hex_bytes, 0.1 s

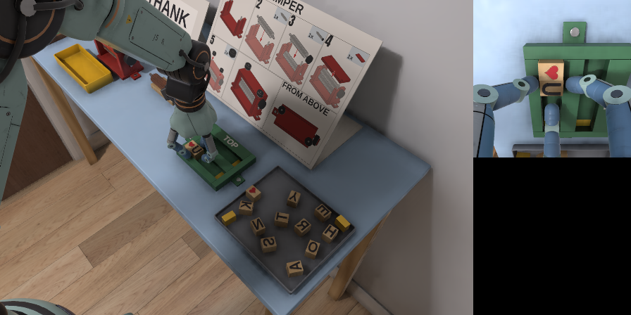R -103 653 535, 0 100 0, 98 0 21, 33, tips 0 -26 146, 22 14 147, -19 11 145. Base. Camera 687, -2 79 62, 100 3 0

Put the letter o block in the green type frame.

8018007CD800800800BCD800800800800800800800800800800800800
